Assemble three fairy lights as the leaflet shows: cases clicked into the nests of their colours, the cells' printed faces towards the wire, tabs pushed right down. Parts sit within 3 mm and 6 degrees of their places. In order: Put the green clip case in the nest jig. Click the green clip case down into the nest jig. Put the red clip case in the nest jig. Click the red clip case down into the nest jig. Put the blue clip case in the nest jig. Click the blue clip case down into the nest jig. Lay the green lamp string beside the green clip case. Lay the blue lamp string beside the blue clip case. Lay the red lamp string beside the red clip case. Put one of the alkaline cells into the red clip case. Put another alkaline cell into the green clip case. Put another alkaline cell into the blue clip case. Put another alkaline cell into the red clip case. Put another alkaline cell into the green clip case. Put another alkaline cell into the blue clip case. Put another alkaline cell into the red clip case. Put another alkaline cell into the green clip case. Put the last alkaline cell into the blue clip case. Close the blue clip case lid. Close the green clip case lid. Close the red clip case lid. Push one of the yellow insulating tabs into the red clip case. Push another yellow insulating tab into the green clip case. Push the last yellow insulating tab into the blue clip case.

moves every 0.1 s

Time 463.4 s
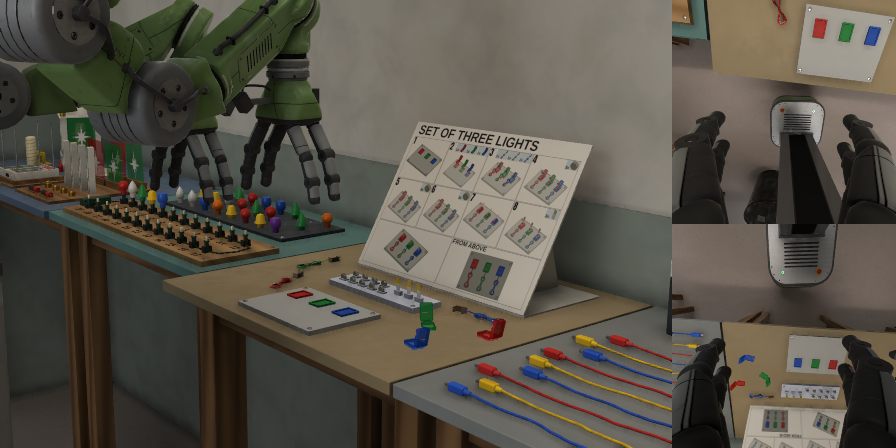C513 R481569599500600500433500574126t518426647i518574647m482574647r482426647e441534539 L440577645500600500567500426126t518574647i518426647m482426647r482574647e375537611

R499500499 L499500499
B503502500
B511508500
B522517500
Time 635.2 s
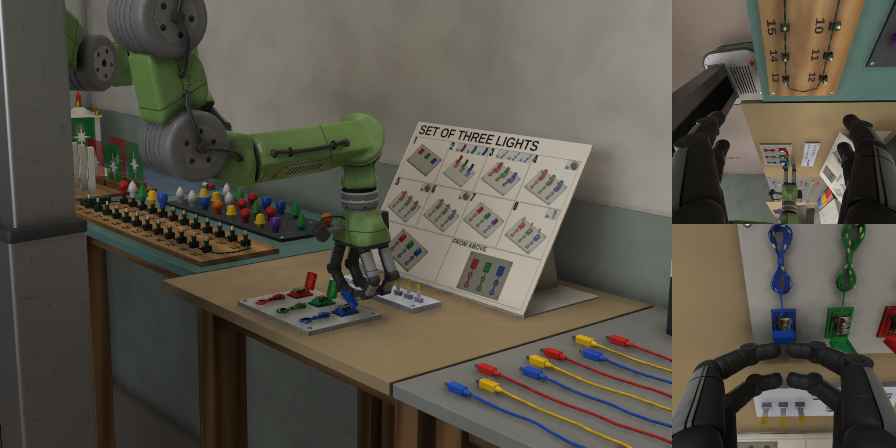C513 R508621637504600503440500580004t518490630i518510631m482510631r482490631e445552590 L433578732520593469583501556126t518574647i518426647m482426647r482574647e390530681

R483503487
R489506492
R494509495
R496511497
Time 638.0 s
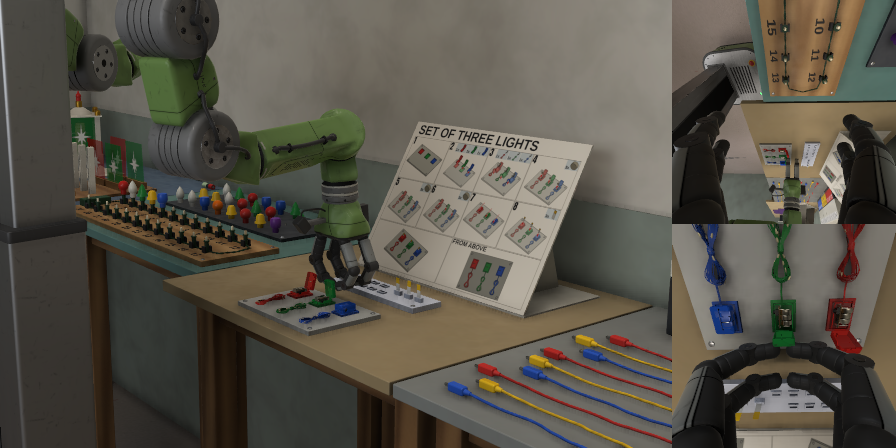C513 R501621651505600503440501580005t518489631i518510631m482510631r482490630e449553592 L433578732520593469583501556126t518574647i518426647m482426647r482574647e390530681

R481502485
R485503488
R490506492
R493509495
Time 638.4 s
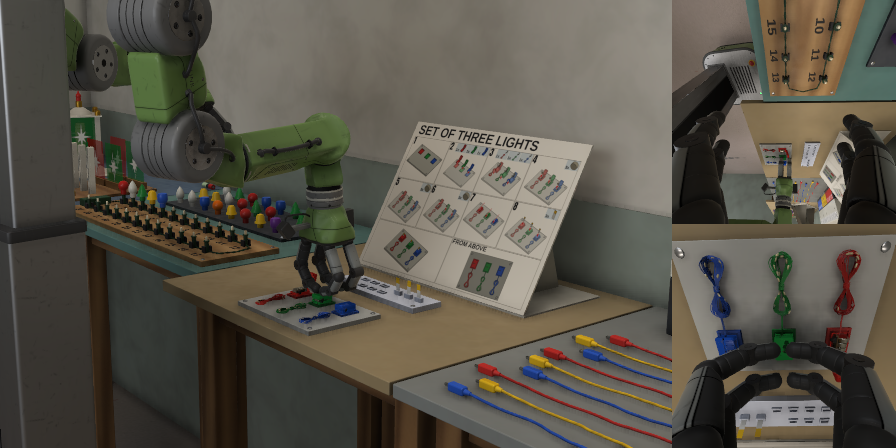C513 R495622647505600503440500580004t518490630i518510630m482510631r482490630e444552586 L433578732520593469583501556126t518574647i518426647m482426647r482574647e390530681

R496511497
R497514497i500501501
R499515497i500502502
R499518497t500499504i500503504
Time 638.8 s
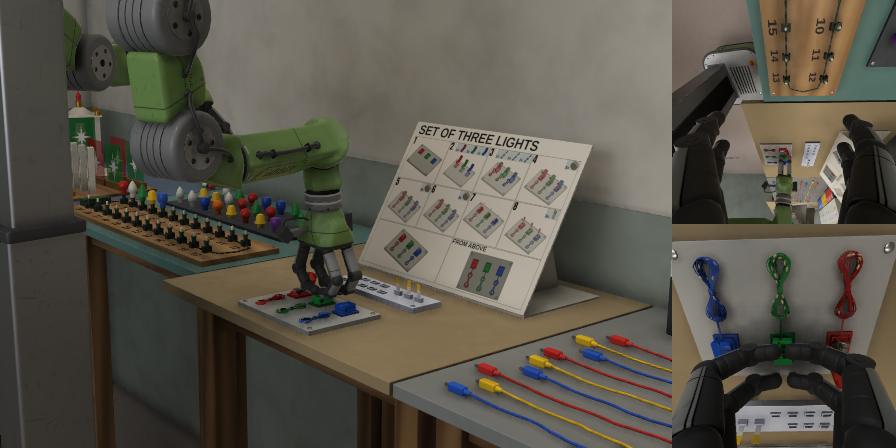C513 R495624647504600503440500580003t518491626i518509626m482510631r482490630e444552586 L432578732521593469583500556126t518574647i518426647m482426647r482574647e390530681

Rt500499503i500500502m500497498r500503498
Rt500501502i500497501m500493496r500507496
Rt500503501i500493499m500490494r500510494
Ri500494501r500507496
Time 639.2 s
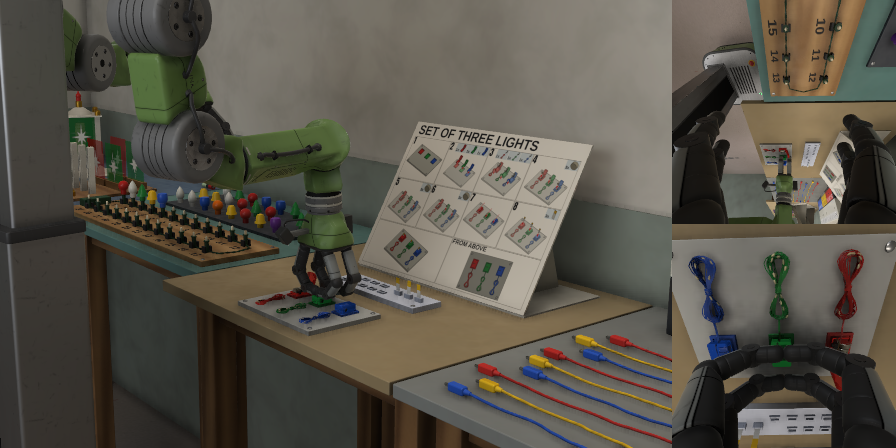C513 R495625648504600503440500580000t518493623i518507623m482506628r482494628e445553587 L433578732521593469583500556126t518574647i518426647m482426647r482574647e390530681

Rt500500504m500494497
R499507495
R500500495
R501493496
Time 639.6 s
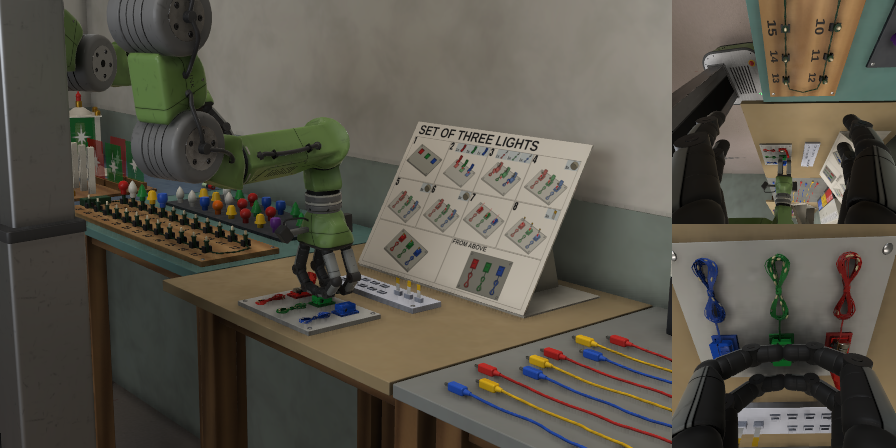C513 R495624647503600502440500580000t518493626i518506626m482506628r482494628e445553586 L433578732521593469583501556126t518574647i518426647m482426647r482574647e390530681

R503488499t500501502m500495497r500505497
R509488506t500497504i500505504m500505503r500496503
R515494511t500497503
R521498517m500504502
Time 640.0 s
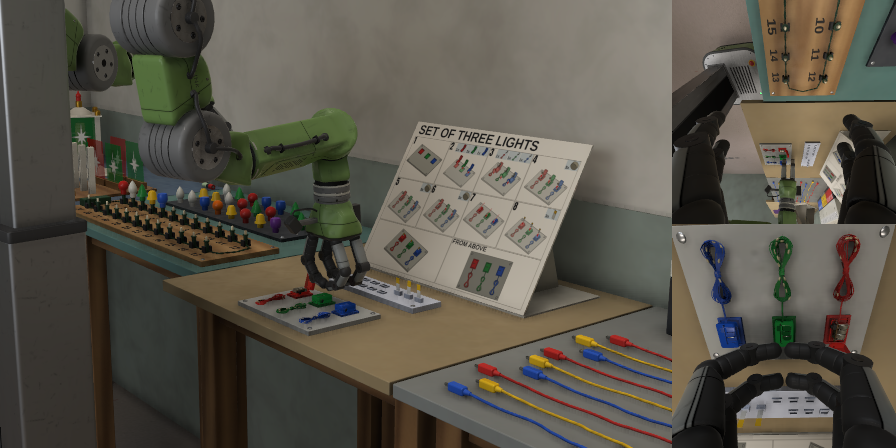C513 R500621651504600503440500580004t518490630i518510630m482510631r482491630e448553591 L433578732521593469583501556126t518574647i518426647m482426647r482574647e390530681

R522500521
R512501525
R499501527
R487501527
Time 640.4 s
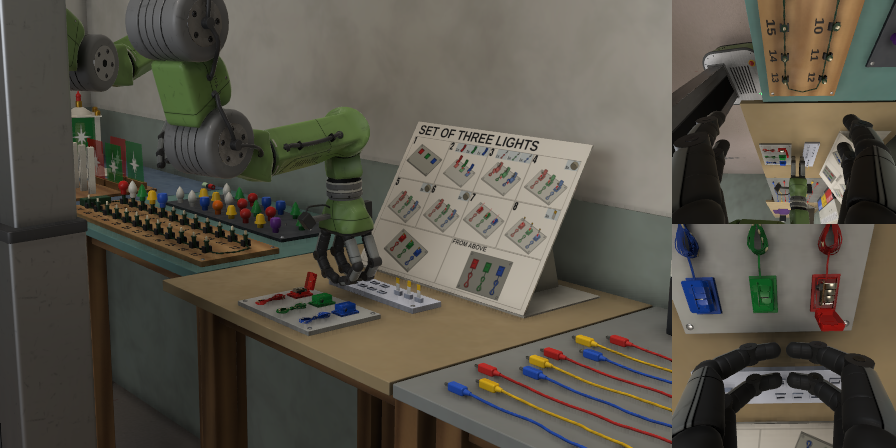C513 R503621661504600502440501580005t518490631i518510631m482510631r482490631e453553597 L433578732520593469583501556126t518574647i518426647m482426647r482574647e390530681

R480500524
R477500512
R476500500
R477500490
